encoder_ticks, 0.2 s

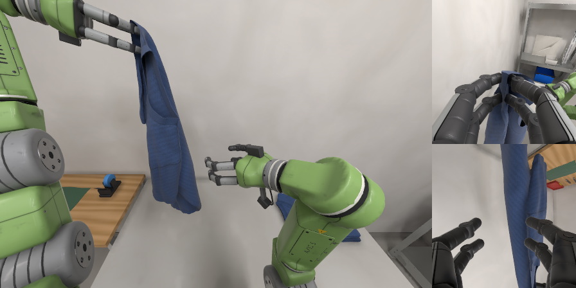R joints -9 -1 71 113 152 147 31, 452 -18 560, 72 60 -35, -64 77 -1, 66, tips 19 -41 147, 18 41 147, -18 41 146, -18 -41 146. L joints 28 85 51 16 145 -144 117, 548 183 834, 33 -89 -33, -94 -35 0, 0, tips 19 7 148, 18 -9 148, -18 -8 148, -18 8 148. Torso joints 750. Base. Head 0 32. Camera 123 1 819, 85 0 -53, 0 -100 0
1949,2033,2852,3333,3778,3720,2406,66,19,-41,147,18,41,147,-18,41,146,-18,-41,146,2372,3014,2626,2232,3693,413,3378,0,19,7,148,18,-9,148,-18,-8,148,-18,8,148,750,0,0,2048,2048,2412

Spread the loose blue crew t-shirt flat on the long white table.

1905,2039,2838,3328,3774,3704,2410,66,19,-41,147,18,41,147,-18,41,147,-18,-41,146,2392,3013,2603,2252,3730,391,3392,0,18,-29,123,18,39,111,-18,39,111,-18,-39,111,754,0,0,2048,2048,2412
